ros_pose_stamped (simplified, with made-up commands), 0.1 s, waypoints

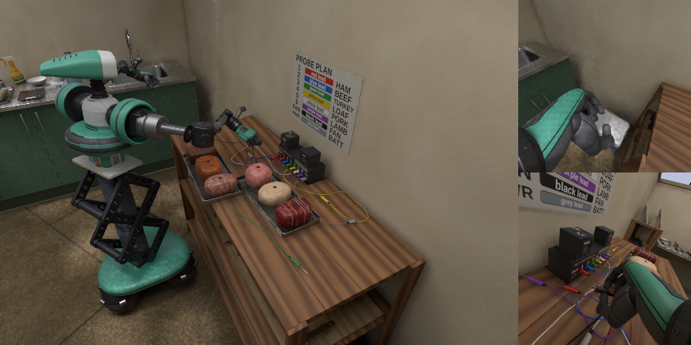R 475 -552 95, 27 -35 -90, -28 -92 27, 1, tips 18 35 105, 19 56 107, 6 46 62, -10 44 55, -22 43 50. L 538 210 244, 17 -57 -81, -94 -33 3, 11, tips 18 -29 106, 17 -66 108, 6 -44 74, -10 -40 66, -22 -40 59. Base. Camera -711 -1291 905, 70 43 -57, 52 -85 0
right_pose: {position: {x: 0.4746, y: -0.5523, z: 0.0948}, orientation: {x: 0.967, y: -0.118, z: 0.160, w: 0.162}}
right_gripper: {position: 0.0011}
right_thumb: {thumb_x: 0.0183, thumb_y: 0.0350, thumb_z: 0.1055}
right_index: {index_x: 0.0187, index_y: 0.0564, index_z: 0.1074}
right_middle: {middle_x: 0.0065, middle_y: 0.0458, middle_z: 0.0618}
right_ring: {ring_x: -0.0104, ring_y: 0.0436, ring_z: 0.0549}
right_little: {little_x: -0.0221, little_y: 0.0425, little_z: 0.0502}
left_pose: {position: {x: 0.5377, y: 0.2097, z: 0.2438}, orientation: {x: 0.778, y: -0.546, z: 0.244, w: 0.192}}
left_gripper: {position: 0.0111}
left_thumb: {thumb_x: 0.0175, thumb_y: -0.0286, thumb_z: 0.1061}
left_index: {index_x: 0.0173, index_y: -0.0659, index_z: 0.1082}
left_middle: {middle_x: 0.0063, middle_y: -0.0435, middle_z: 0.0739}
left_ring: {ring_x: -0.0097, ring_y: -0.0401, ring_z: 0.0657}
left_little: {little_x: -0.0216, little_y: -0.0396, little_z: 0.0593}
base: {forward: 0.0000, left: 0.0000, turn_left: 0.000}

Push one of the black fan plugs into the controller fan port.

right_pose: {position: {x: 0.4711, y: -0.5794, z: 0.0702}, orientation: {x: 0.949, y: -0.198, z: 0.153, w: 0.191}}
right_gripper: {position: 0.0000}
right_thumb: {thumb_x: 0.0195, thumb_y: 0.0468, thumb_z: 0.0999}
right_index: {index_x: 0.0207, index_y: 0.0464, index_z: 0.1024}
right_middle: {middle_x: 0.0065, middle_y: 0.0450, middle_z: 0.0625}
right_ring: {ring_x: -0.0098, ring_y: 0.0430, ring_z: 0.0554}
right_little: {little_x: -0.0217, little_y: 0.0415, little_z: 0.0507}
left_pose: {position: {x: 0.5378, y: 0.2094, z: 0.2437}, orientation: {x: 0.782, y: -0.541, z: 0.243, w: 0.193}}
left_gripper: {position: 0.0113}
left_thumb: {thumb_x: 0.0166, thumb_y: -0.0283, thumb_z: 0.1062}
left_index: {index_x: 0.0171, index_y: -0.0657, index_z: 0.1081}
left_middle: {middle_x: 0.0062, middle_y: -0.0437, middle_z: 0.0728}
left_little: {little_x: -0.0214, little_y: -0.0394, little_z: 0.0589}
